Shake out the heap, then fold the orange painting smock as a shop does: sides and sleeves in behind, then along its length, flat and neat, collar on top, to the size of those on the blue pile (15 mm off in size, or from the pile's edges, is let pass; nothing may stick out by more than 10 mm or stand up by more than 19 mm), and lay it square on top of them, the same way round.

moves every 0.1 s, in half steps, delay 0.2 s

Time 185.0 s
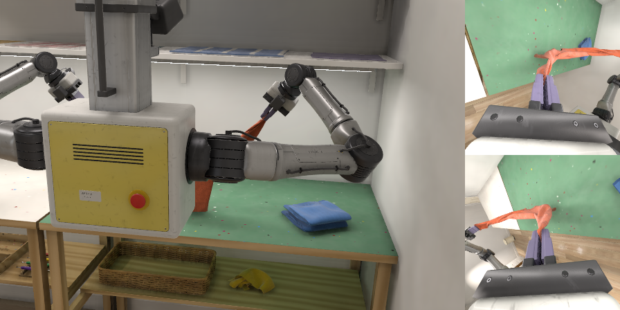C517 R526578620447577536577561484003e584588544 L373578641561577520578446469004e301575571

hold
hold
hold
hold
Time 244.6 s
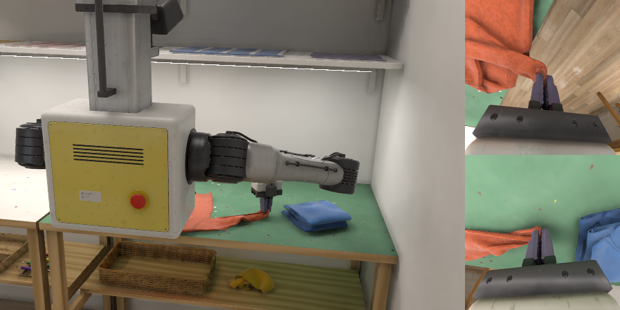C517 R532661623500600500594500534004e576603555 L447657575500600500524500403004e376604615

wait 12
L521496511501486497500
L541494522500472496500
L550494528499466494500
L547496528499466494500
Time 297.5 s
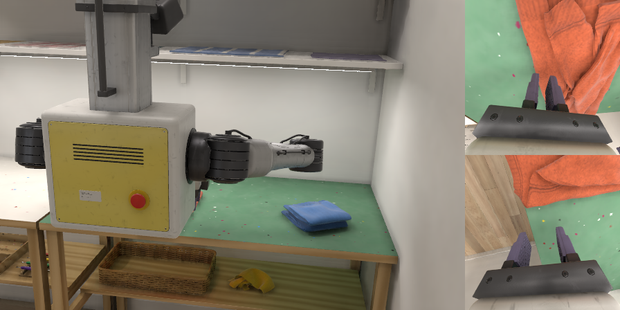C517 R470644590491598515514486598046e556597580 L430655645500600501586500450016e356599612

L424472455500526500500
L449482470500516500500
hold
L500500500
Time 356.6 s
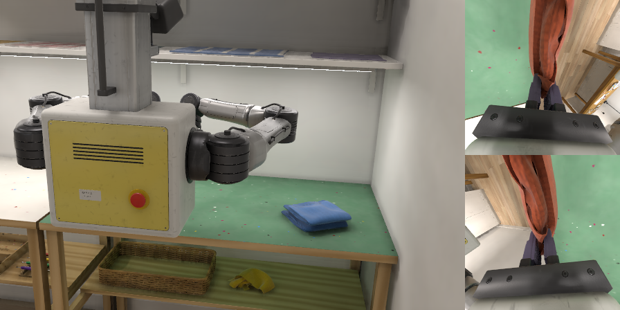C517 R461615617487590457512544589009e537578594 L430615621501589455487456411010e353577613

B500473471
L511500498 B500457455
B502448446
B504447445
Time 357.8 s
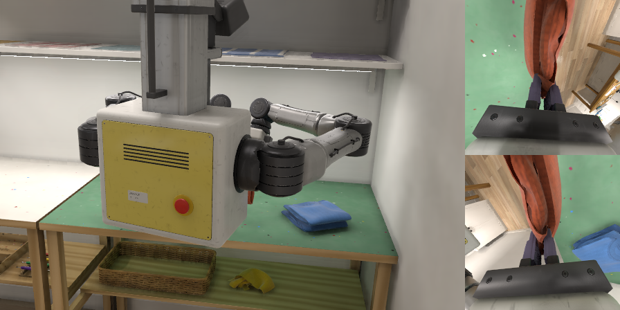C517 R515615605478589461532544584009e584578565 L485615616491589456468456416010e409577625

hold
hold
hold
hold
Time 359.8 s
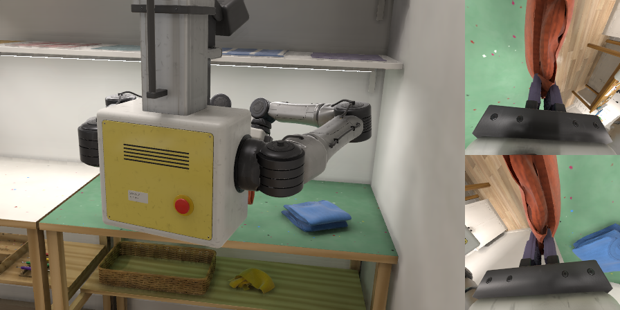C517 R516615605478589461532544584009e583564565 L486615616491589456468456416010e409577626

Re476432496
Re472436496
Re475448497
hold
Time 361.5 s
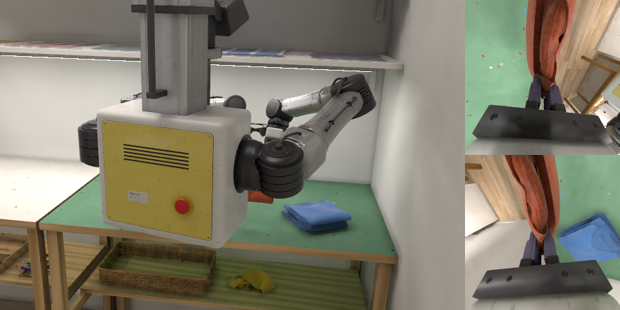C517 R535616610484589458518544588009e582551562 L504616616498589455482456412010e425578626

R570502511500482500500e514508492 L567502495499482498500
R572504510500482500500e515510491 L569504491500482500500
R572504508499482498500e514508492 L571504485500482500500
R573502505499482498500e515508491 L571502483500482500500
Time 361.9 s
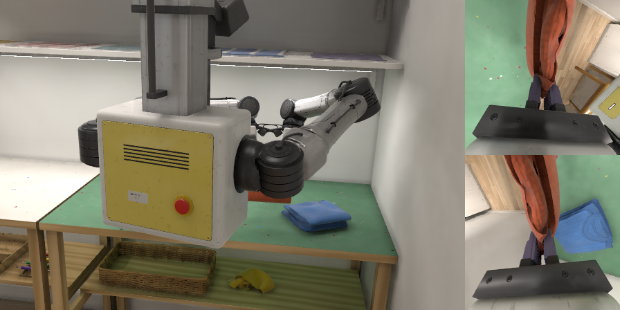C517 R550616613490589456506544589009e585553560 L518616615504589455493455411010e436578624

R571502501500482500497e518508487 L572502480500480500500
R569502498500480500500e518508487 L573504477500480500500
R570504495500480500500e517504485 L571504474500482500500
R568502492500482500500 L570502472500482500500
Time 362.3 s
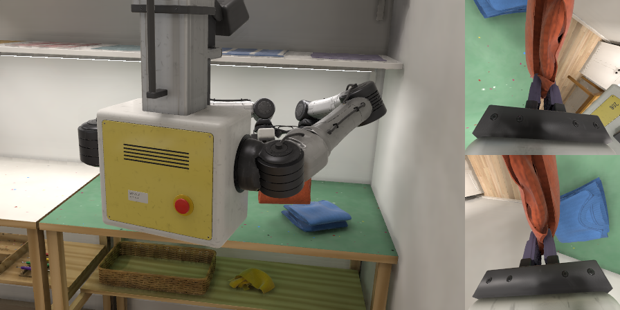C517 R564617613495589455496545589009e588554558 L532617611509589456504455411010e445578622

R565502488499482498500 L568502470499482498500
R560502487499484498500 L563502469499482498500
R537502492500490500500 L537502480
L512500493500496500500
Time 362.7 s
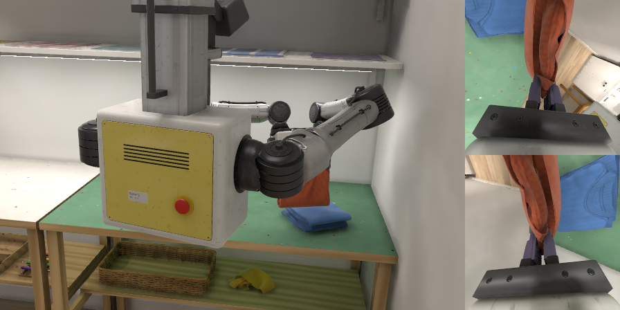C517 R578617611501589454484545588008e592555555 L547618605515589457515455412010e457578617

R499500503500498500500
L498500501
hold
hold
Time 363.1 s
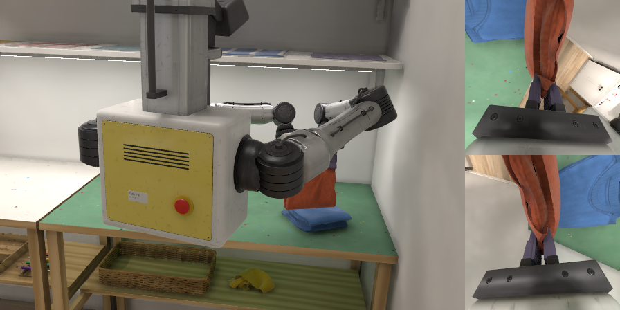C517 R581618611502589455482545587008e593556553 L549618604516589457518455413010e461578615

hold
hold
hold
L500500500500498500500
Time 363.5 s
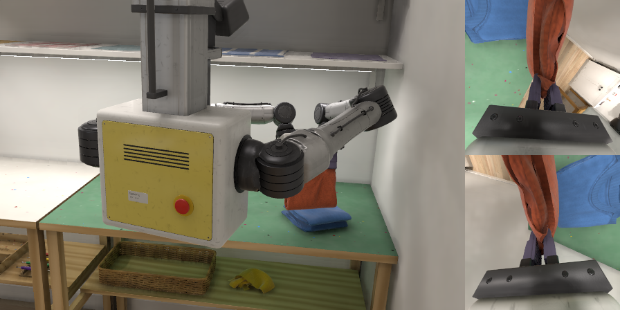C517 R581618610503589455482545587008e593556553 L550618604516589457518455413010e461578615

hold
hold
hold
hold
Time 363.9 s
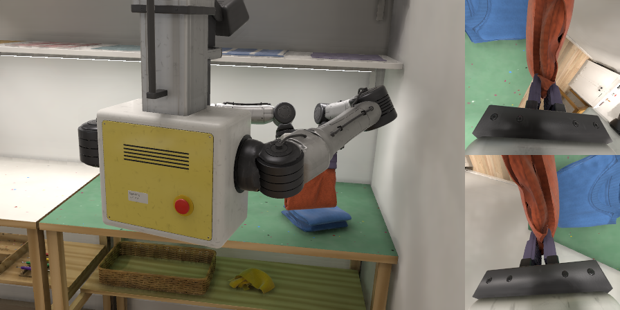C517 R581618610503589455482545587008e593556553 L550618604516589457519455413010e461579616

hold
hold
hold
hold
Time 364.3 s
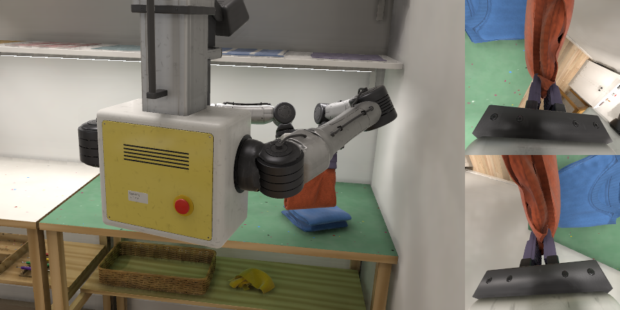C517 R581618610503589455482545587008e593556553 L550618604517589457519455413010e461578616

hold
hold
hold
hold
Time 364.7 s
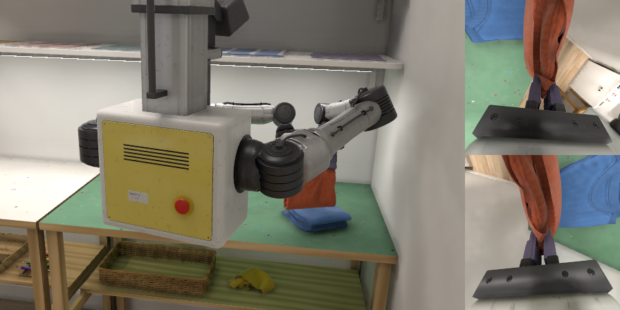C517 R581618610503589455482545587008e593556553 L550618604517589457519455413010e461578616

R524500493500492500500 L525500487500494500500
R546502486500486500500e514496485 L549502473500488500500
R555504483500486500500e516496481 L561504465498484501500
R551506483500486500500e516500481 L554506470500484500500
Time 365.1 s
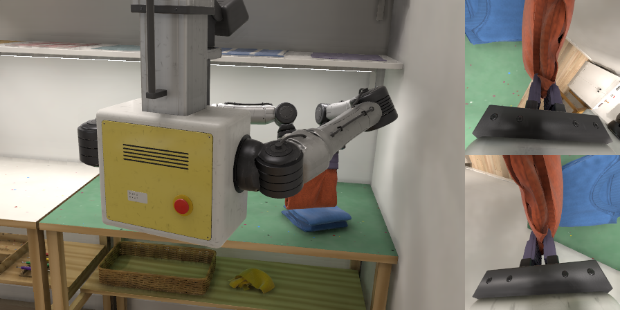C517 R584618610504589455479545587008e594556553 L553618602518589458521455413010e462579615

R543508486500486500500e516504483 L546508475500486500500
R537510487500488500500e514504485 L541510475500488500500
R533512489500490500500 L538512477500490500500
R529512490500492500500 L531512481500492500500
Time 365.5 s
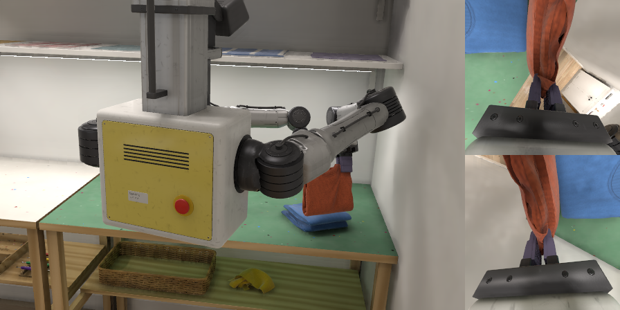C517 R594619606508589455470545584008e597556549 L564619596521589460530455416009e472579609

R516512492 L517512490
R503510498 L505510497
R498508501 L499506503
L499502503
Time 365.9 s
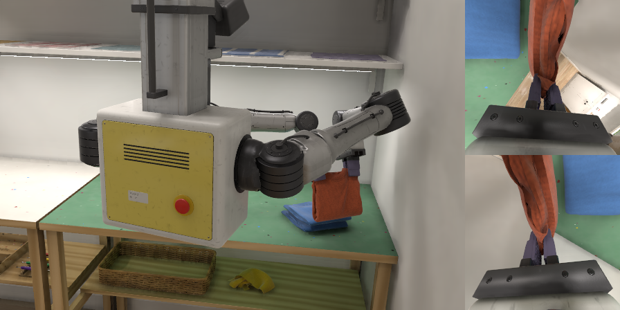C517 R599622604510589456467545583008e600557547 L569622592523589461533455417009e477581605

R500500500
hold
hold
hold
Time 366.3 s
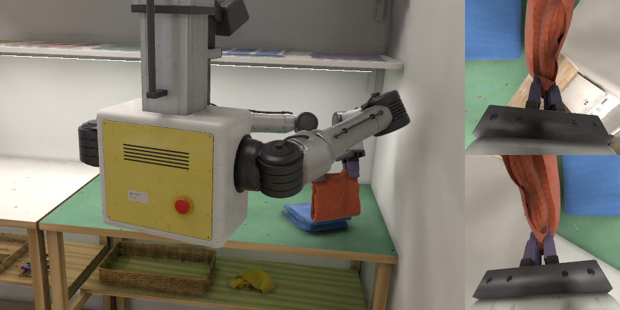C517 R599622604510589456467545583008e600558547 L569622593523589461533455417009e477581605

hold
hold
hold
hold
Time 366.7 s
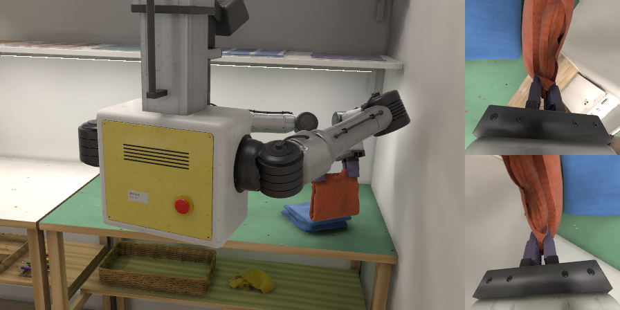C517 R599622604510589456467545583008e600558547 L569622593523589461533455417009e477581605

hold
hold
hold
hold
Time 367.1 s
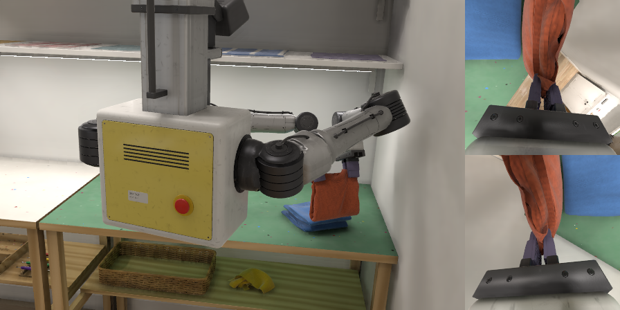C517 R599622604510589456467545583008e600558547 L569622593523589461533455417009e477581605

hold
R499504503 L499504503
R498510508 L498510508
R495516515 L494516513e493502504
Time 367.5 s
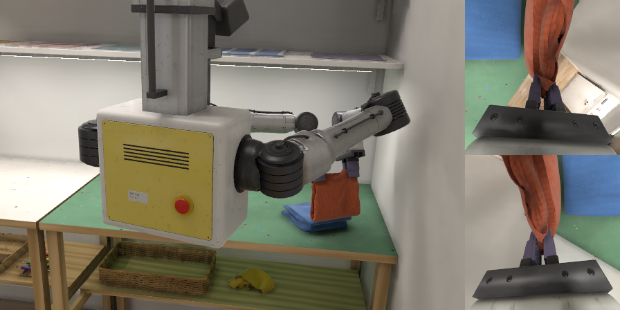C517 R599623605510589456467545583008e599558547 L569623593523589461533455417009e477581605

R492518517 L493518516
R493518519 L494518520
R494518520 L492518521
R491516524 L490516522
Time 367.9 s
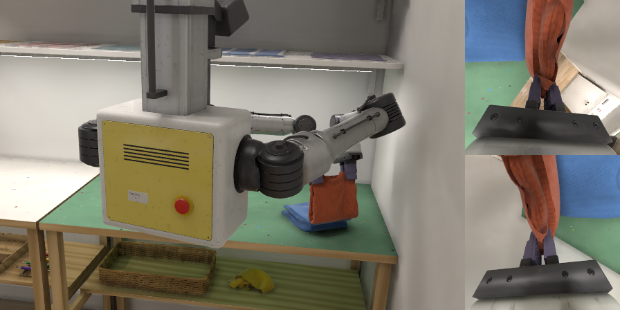C517 R597626607510589456467545583008e598560550 L568626596523589461533455417009e476582605

R488514526 L488514526
R487514529 L488514531
R486516532 L486516532
R486520534 L486520534
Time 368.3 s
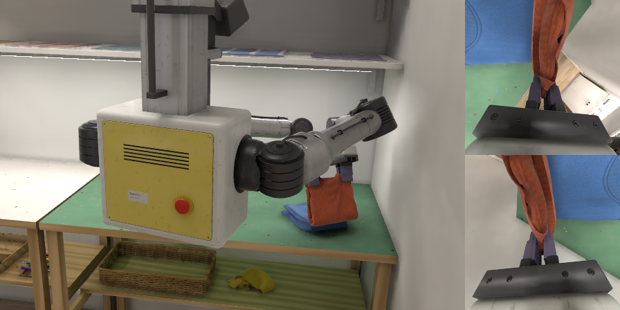C517 R595630613510589456467545583008e593564556 L566630602523589461533455417009e474584607

R485524537e463522536 L485524537
R486526534 L486524534
R488524531 L487524529
R494516518 L494516518
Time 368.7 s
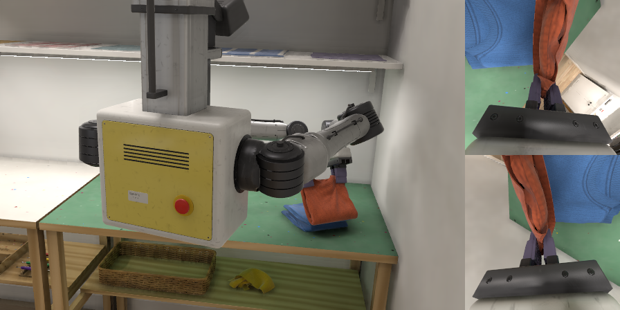C517 R592634620510589456467545583008e588568561 L563634608523589461533455417009e473587608

L499506505
L502500499
L500500500503498501500
hold
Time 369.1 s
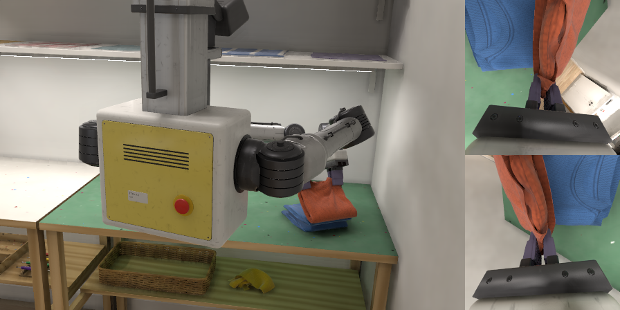C517 R591636623510589456467545583008e584572565 L562636611523589461533455417009e473589608

L500498500500500500500
hold
hold
L500500500
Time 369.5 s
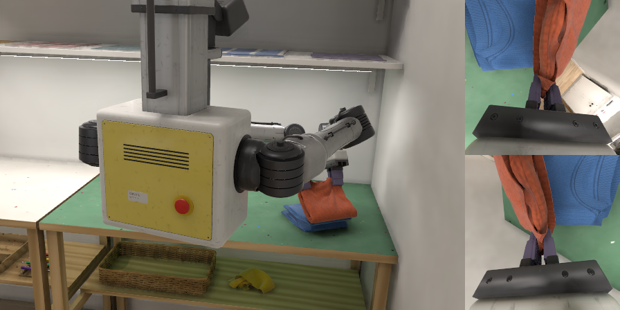C517 R591636623510589456467545583008e584571565 L562636611523589461534455417009e472588608

hold
R499502503 L499502503
R496510512503498501500 L496510512
R490518522 L492518521501500502500
R489524525501500502500 L489524525503500501500
R490524522501500502500 L490526522503500501500
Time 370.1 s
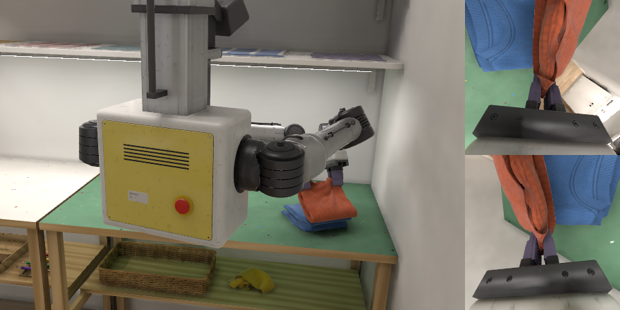C517 R591638625510590457466544583008e582574567 L561638613523589461533455417009e473590608

R491528520503500501500 L491528520503498501500
R493530519 L493528519503498501500
R493532516503500501500 L493530516
R494530513504498502500 L494530513504500502500
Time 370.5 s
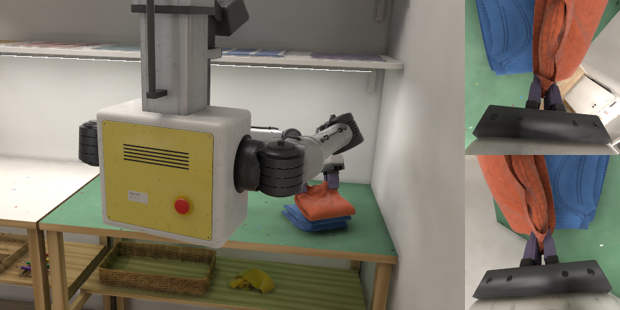C517 R589642629510590458466543584008e577578570 L559643617523590463534457416009e472592607

R496528509 L496530509
R499524505503500501500 L500524507e508506493
R499514505 L498514504e502500499
hold
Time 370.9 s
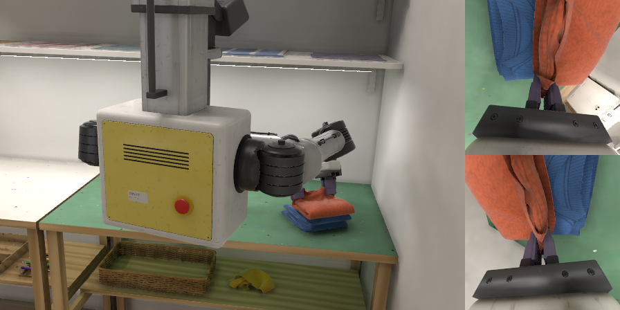C517 R588649631509591459466541584008e573584573 L558649620522591465534459415009e473595606

hold
hold
hold
R498502504503500501509 L499502505504500502508
R496502509507500503518 L496502509507500503516
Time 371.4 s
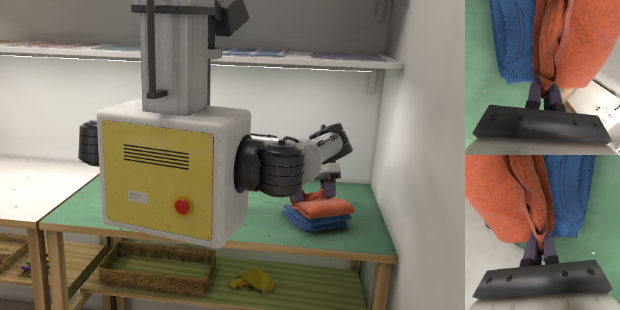C517 R588651632509591460466541585008e572586573 L558651620522591465534459415010e473595606

R497504511509500504500 L496502509508500502500
R496504509509500504518 L496502512509500504525
R496502509508500502500 L496502509508500505500
R496500509507500503509 L498502508507500503515
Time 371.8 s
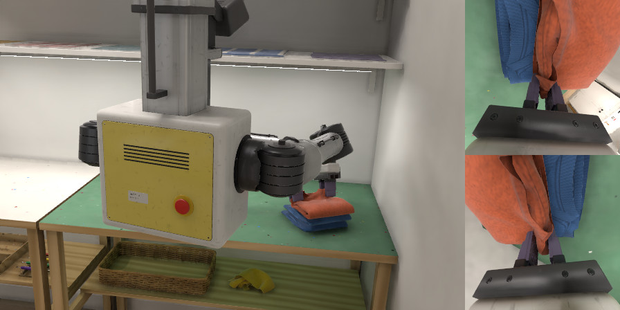C517 R587651634507593463466537586025e572586573 L558651622521593468534463414019e473594606

R496502509507500503500 L496502509507500503500
R495502510509498504508 L496502509509500504508
R495502510509498504500 L496502509509500504500
R498500508507500503508 L496502509507500503508
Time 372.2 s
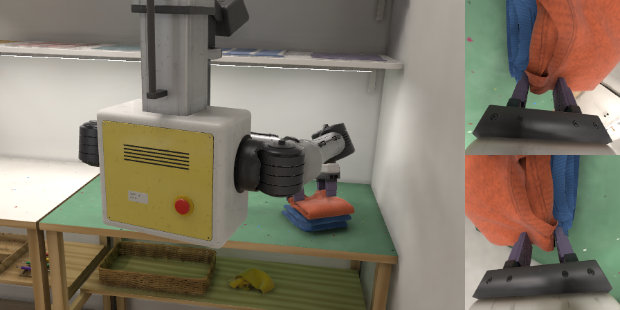C517 R586651635505595468465532588043e573586572 L557651624518595473535468412043e474593606

R496500509507500503500e500492500 L496500509507500503500
R496500509509500504509 L496500509508500502509
R496500509509500504500 L496500509508500502500
R498500508507502503508 L496500509507500503508
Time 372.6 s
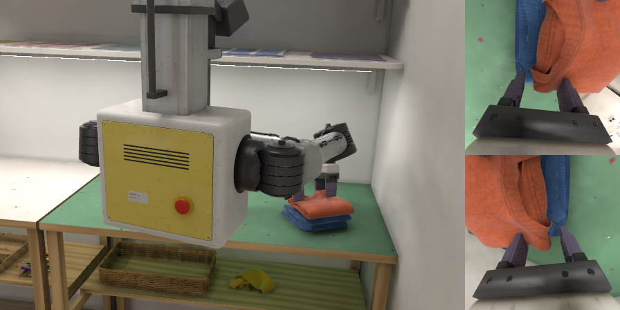C517 R585652637503596474464526590059e575585572 L556652626516596479536474410059e474592606

R495498510507500503500 L496498509508500505500
R495498510507500503500 L496498509509500504500
R497498507505500501500
R499500503
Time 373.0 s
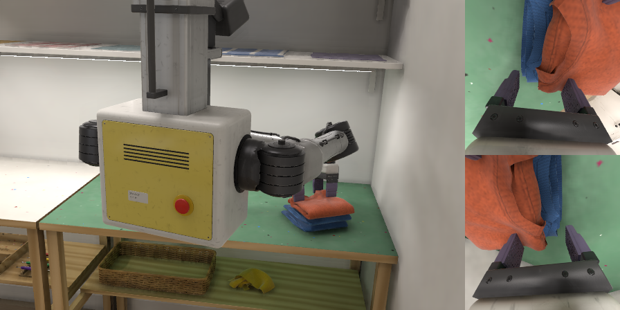C517 R585652639501598479463520591075e576584571 L555652628514598484537480409075e474591606

hold
L498500501
hold
hold
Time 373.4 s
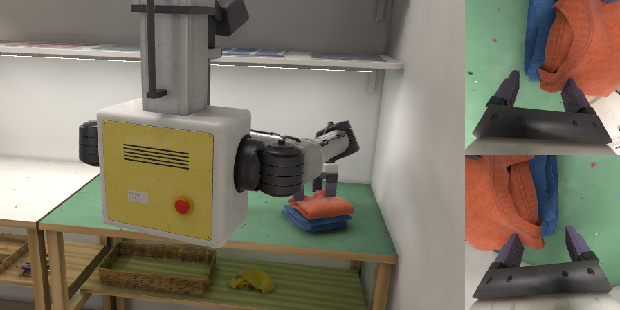C517 R584651640500598481463517591075e576583571 L555652628513598487537483409075e474591607

hold
R498502501
hold
hold
hold
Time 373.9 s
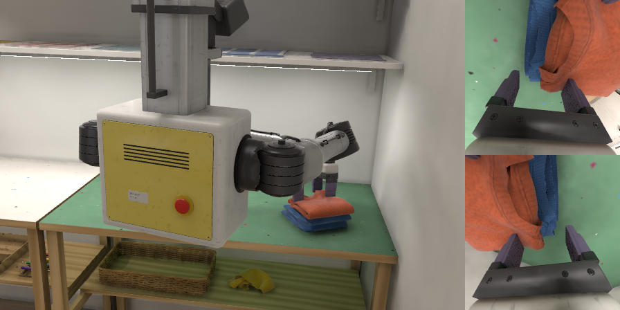C517 R584652640500598481463517591075e576583571 L555651628513598487537483409075e474591607

R500482500 L501482502
R499466503500498500500 L499466503500502500500
R501460506 L497462507500504500500
R502468508501496502500 L494468509499506498500
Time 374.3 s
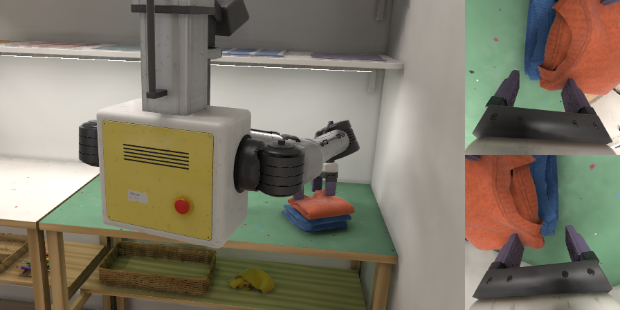C517 R584648641500598481463517591075e576581571 L555648629513598487536483408075e473589607

R502472508501494502500 L490478511501512497500
R503476510502492503500 L486484515502520499500
R504480514505488504500 L483488522503526498500
R507482515507484503500 L481488523502532496500
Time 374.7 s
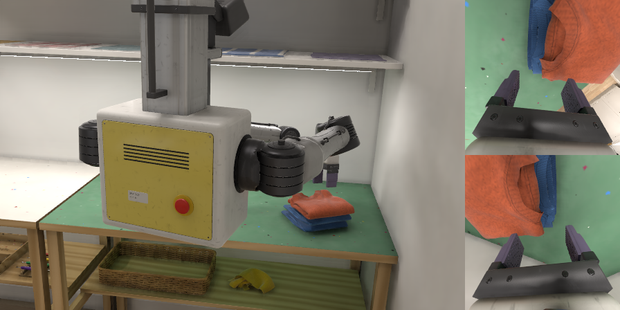C517 R584642642500598482460516590075e576579571 L553643630513598486530483406075e472586609

R507486515509484504500 L478492522502536496500e489494509
R507488515511484503500 L478496522503538498500e491492505
R508492514510484501500 L482504520505536497500
R507494512510484501500 L484510517503536498500
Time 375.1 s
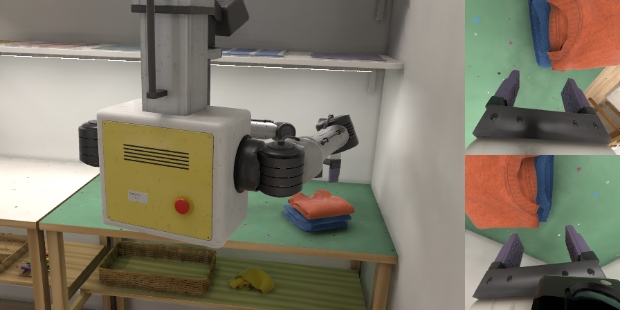C517 R586639645499599488450510586075e575579571 L549641635512598485506484401075e469585610

R506496510508486502500 L484518512504538500500
R505496509510488501500 L487524510504538500500
R504498507510488501500 L487528510504536500500
R504498507508490502500 L491526508503534498500
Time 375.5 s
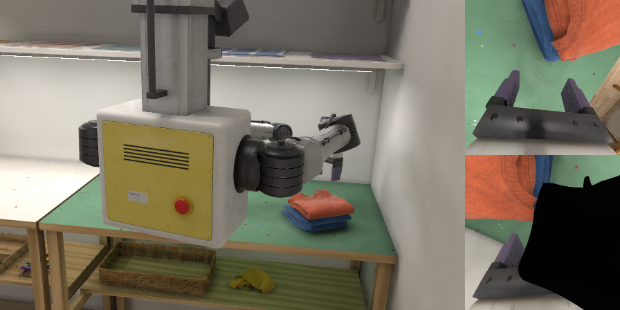C517 R587638648499600494440504580075e577578571 L545644639509599486478488403075e468586611

R503500505507492500500e507490496 L494526506503530498500
R500500504506494499500 L496526505503528498500
R501500502504496500500 L497526502503526498500
R501500502503498501500 L497528502502524499500
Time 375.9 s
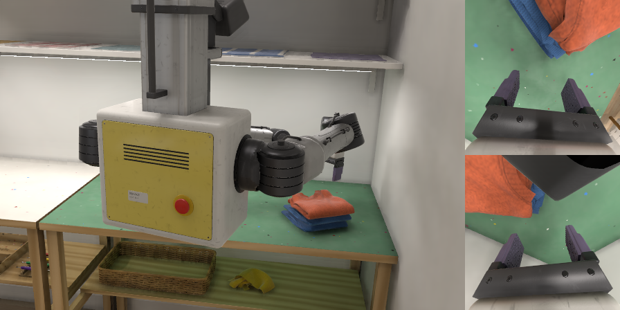C517 R588637649499600501434499575075e579576569 L544650640506599486453491412075e469591610

R501500502503498501500 L497528502502522499500
R501500502503498501500 L498524501502518499500
L500516500502510499500
hold
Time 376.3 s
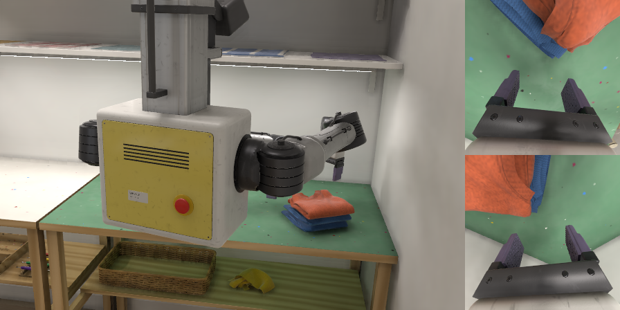C517 R588637649499600503433497574075e580576568 L543655641505599487441492420075e470593609

hold
hold
hold
L504490502499502498505
L508480505499504498509
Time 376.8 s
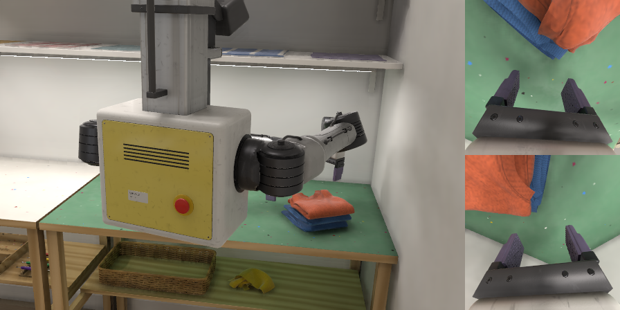C517 R588637649498600503433497574075e580576568 L543657641505599487439493421075e471594608

L510476505496506498500
L509476504496506498513
L511478503496504498500
L511476503497504499505
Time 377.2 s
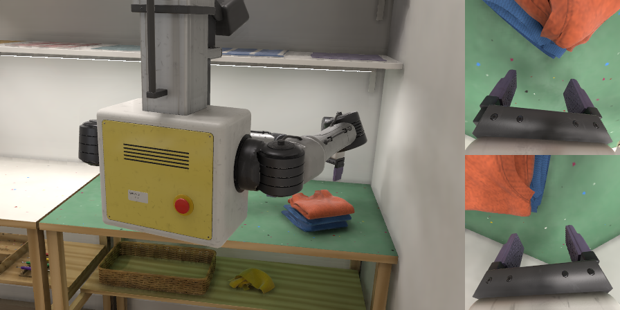C517 R588637649498600503433497574075e580576568 L545653642506599485436492424088e473593607

L509476504497504499500
L509478504499504498500
L505486504499502498500
hold
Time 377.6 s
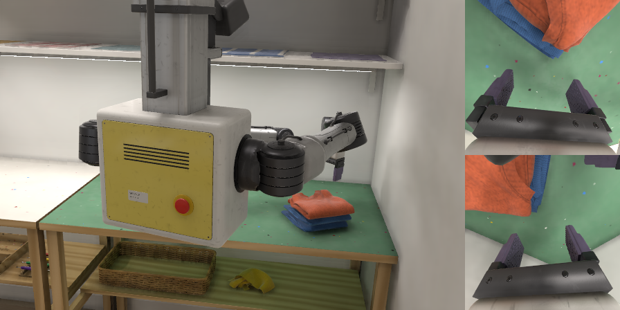C517 R588637649498600503433497574075e580576568 L547647642507598483433492426094e478591603

hold
hold
R501500497499502498503 L500490496498492501500
R500498496496504498506 L499478491497482502500
R500498493492506498500 L500474488497476502500
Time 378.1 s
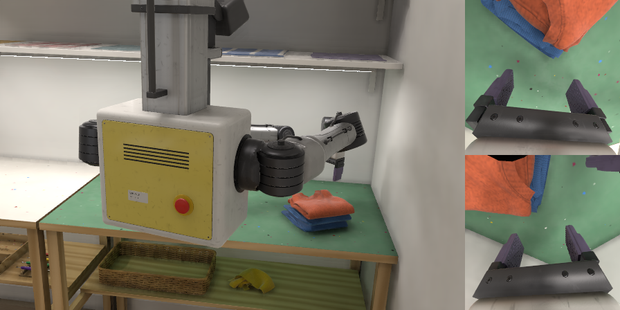C517 R588637649498600503433497574075e580576568 L547646642507598482433492426094e479590603

R499498494492506498508 L501478486497476502500e478480522
R501500490490506499500 L504482484495474503500
R503500489490508499503 L504486484495472503500
R502500487489510497500 L507490481493470504500
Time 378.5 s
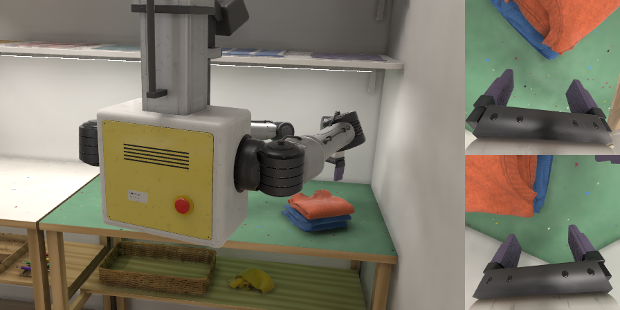C517 R588637648500600499436501577084e579576569 L547642640508598481445489417094e474587607

R499502487488510496503 L510494478492468502500
R499502482485512495500 L512496474490466503500
R499504479484514493503 L512498474490464503500
R501504478484514493500 L515498470488464503500
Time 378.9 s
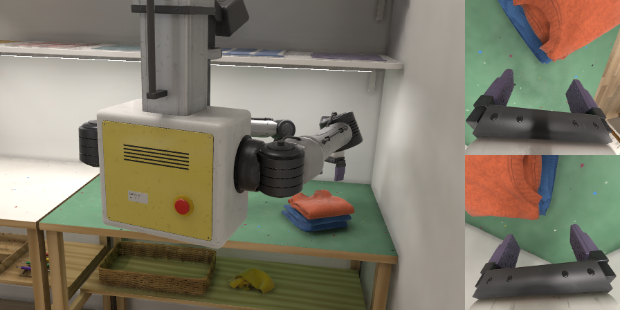C517 R588637646501600491441508580090e577576570 L549640636510597479465484408094e472586609

R500504477484514493500 L515498470488462503500
R496504479484514493500 L514498473489464505500
R496506481485512495500 L515500475489466505500
R497508483487512494500 L514504477489466505500e502500499
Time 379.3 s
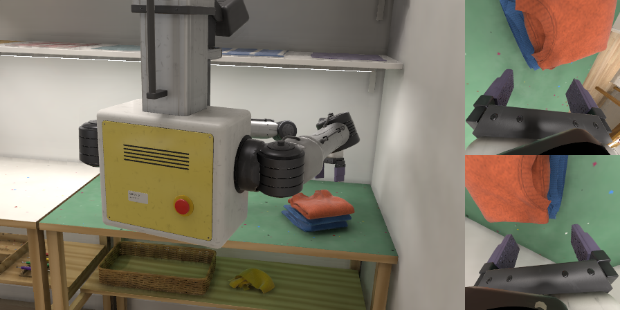C517 R588638640505597478452522585093e575577571 L552639629515595474495475403094e470587609

R499510482487512494500 L514508480489466505500
R498514485488510496500 L511512484489470505500
R497518488491508496500 L509518488490474503500
R497520490492506495500 L507520489493480504500
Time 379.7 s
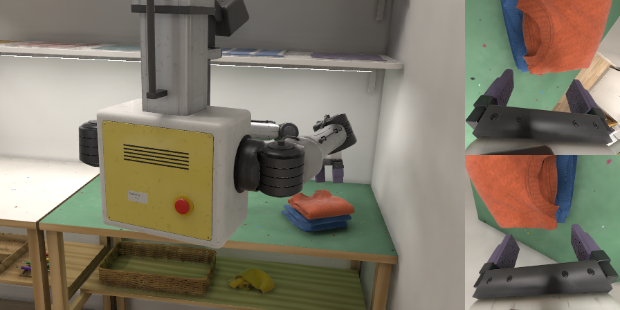C517 R588640637506595469460531586093e574579572 L555640625518594471517468407094e471587609

R499518494 L505518490495486503500
R500518496499502498500 L503518493497490502500
R501518495499502498500 L502518496497494502500
R504516491 L504516491
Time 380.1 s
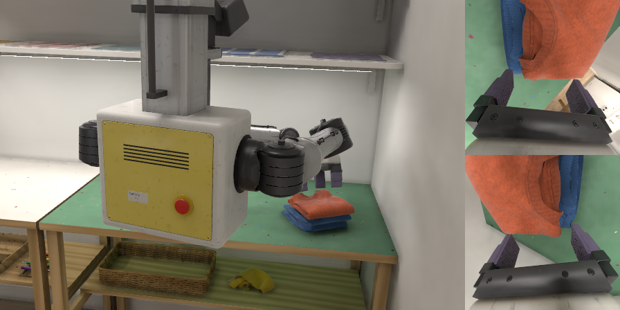C517 R587644635507593463464537586093e572583573 L557644622520593468533463413094e471590608

R506510487 L505510485
R508504483e525486487 L507506484
R507502481e527482486 L508502483
R507500484e522482487 L507498484
